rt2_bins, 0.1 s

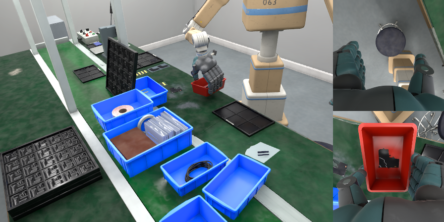R 361 -407 907, -6 11 -99, 65 76 4, 109, tips 0 -71 180, 43 64 183, 14 64 183, -14 64 183, -43 64 183. L 654 242 958, 0 0 -100, 0 -100 0, 156, tips 0 97 180, 43 -93 183, 14 -93 183, -14 -93 183, -43 -93 183. Camera 1718 -424 1617, -83 -14 -54, -11 99 -9

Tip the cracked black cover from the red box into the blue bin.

0 136 118 133 127 113 136 100 128 128 128 128 128 128 128 128 128 128 128 128 128 128 128 128 128 128 128 128 128 0 128 128 128 128 128 128 128 128 128 128 128 128 128 128 128
